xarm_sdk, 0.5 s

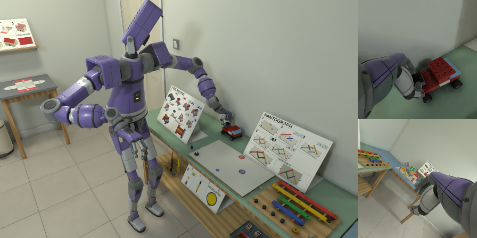R 457 -317 289, 40 -9 -91, 92 4 40, 42, tips 15 18 124, 24 75 125, 6 76 125, -10 40 66. L 373 523 55, 19 -5 -98, -25 -97 0, 15, tips 18 -25 106, 18 -66 107, 6 -45 63, -10 -43 56. Base. Camera 1217 -854 981, -61 63 -48, 72 69 -1
right.set_servo_cartesian([456.8, -317.4, 289.0, 156.4, 5.7, 89.9])
right.set_gripper_position(374)
right.move_thumb(15.1, 18.0, 124.0)
right.move_index(23.9, 75.0, 125.4)
right.move_middle(6.2, 75.6, 124.9)
right.move_ring(-9.8, 40.3, 66.1)
left.set_servo_cartesian([373.3, 523.3, 55.3, -180.0, -11.4, -14.3])
left.set_gripper_position(136)
left.move_thumb(17.8, -25.3, 105.9)
left.move_index(17.5, -66.1, 106.7)
left.move_middle(6.2, -45.2, 63.2)
left.move_ring(-9.9, -42.6, 55.9)
base.move(0.0, 0.0, 0.0)

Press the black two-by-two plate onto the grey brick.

right.set_servo_cartesian([457.2, -316.5, 288.7, 156.4, 5.8, 89.9])
right.set_gripper_position(371)
right.move_thumb(14.6, 17.6, 124.0)
right.move_index(24.3, 74.8, 125.4)
right.move_ring(-9.7, 40.3, 66.2)
left.set_servo_cartesian([370.3, 522.3, 46.0, -180.0, -11.2, -14.4])
left.set_gripper_position(4)
left.move_thumb(17.8, -39.3, 101.0)
left.move_index(19.4, -52.2, 101.9)
left.move_middle(6.2, -44.6, 63.8)
left.move_ring(-10.0, -42.7, 55.8)
base.move(0.1, 0.0, 0.0)
